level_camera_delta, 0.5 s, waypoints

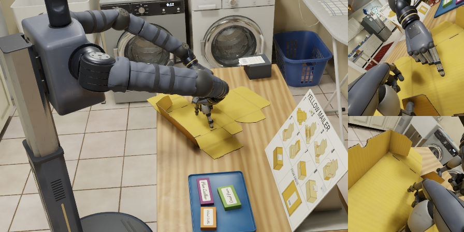R 57 1071 1607, 0 100 1, -48 -1 87, 72, tips 15 -14 122, 15 103 125, 6 43 74, -10 40 66, -21 39 60. L 73 1024 1741, 16 98 -13, -72 20 67, 33, tips 17 -14 109, 15 -80 111, 6 -43 74, -10 -40 66, -21 -39 60. Base. Camera 1084, -4 55 84, 100 7 0

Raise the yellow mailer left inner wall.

R500515496498500500485t498507501i501488502m500500500r500500501l500500500 L444487540500505501501t499500500i500500499m500501500r500500500l500500500
